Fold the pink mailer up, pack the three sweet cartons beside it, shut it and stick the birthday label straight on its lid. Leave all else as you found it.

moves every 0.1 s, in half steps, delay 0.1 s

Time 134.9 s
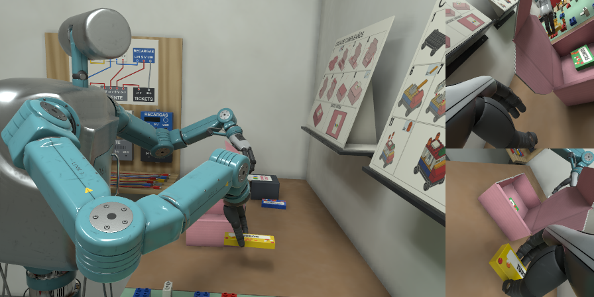C511 R508590446527596499503501600035t515522624i521572625m504573625e460557364 L522580561509599485445517582036t515479624i521428625m504428625e442563590

R402472542501496502500
R425480562501496502500
R454488584
R476494602501498502500
R498500618
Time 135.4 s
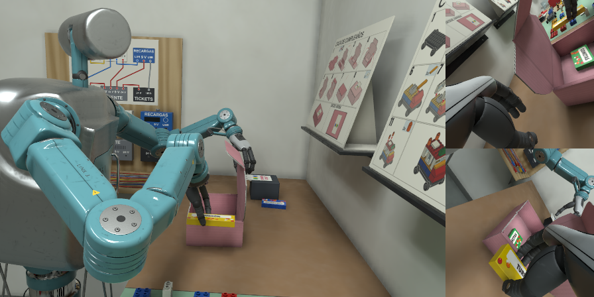C511 R491585465526597500501500600035t515522624i521572625m504573625e468561374 L522580561509599486445517582036t515479624i521428625m504428625e442563590

R512504629500496500500
R518506627
R518506616502498499500
R513504572
R504500526
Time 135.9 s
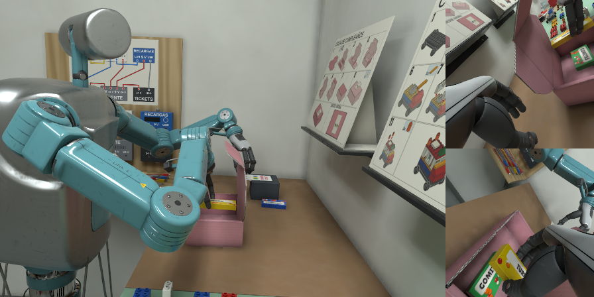C511 R494587494525597500499501600035t515523624i521572625m504573625e479564403 L522580561509599486445517582036t515479624i521428625m504428625e442563590

R501500502
L500500500
R502504499t500515496m501495499
R500534500
R497570499500498500500
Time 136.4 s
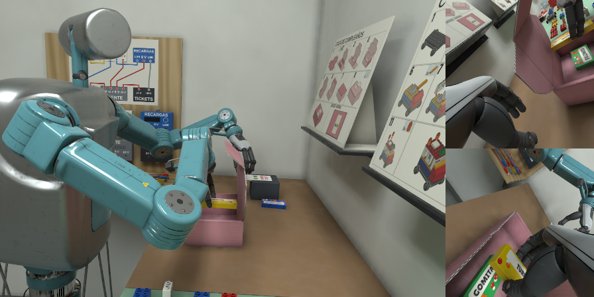C511 R494590495526597501499500600035t515523624i521572625m504573625e478566403 L522580561509599486445517582036t515479624i521428625m504428625e442563590

R497576497
R497562499
R498544501
R500530500t501512498i500492499m500495499
R500514500t500505499i500497499m500498499
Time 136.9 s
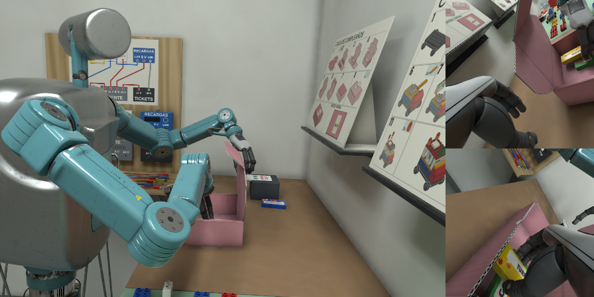C511 R494605495526597501498500600035t515523624i521572625m504573626e473572401 L522580561509599486445517582036t515479624i521428625m504428625e442563590

Rt500499500i500501500m500501500
Rt500499500
Rt500498500i500502500m500502500
Rt500498500i500502500m500503500
Rt500495500i500505500m500505500
